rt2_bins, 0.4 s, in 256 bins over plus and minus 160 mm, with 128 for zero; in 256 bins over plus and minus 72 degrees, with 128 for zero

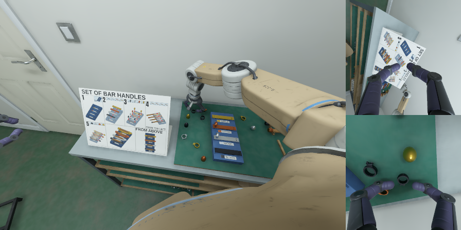R 527 -394 830, 13 -18 -97, 83 56 0, 36, tips 0 -27 130, 0 26 131. L 463 273 1130, 55 -51 -67, 77 0 64, 14, tips 0 16 146, 0 -15 147. Base. Head -26 49. Camera 90 -33 1412, 59 -29 -75, -44 -90 0

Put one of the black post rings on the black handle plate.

0 127 126 124 128 128 124 183 128 128 128 128 128 128 128 128 128 128 128 128 227 128 128 128 128 128 128 128 128 128 128 128
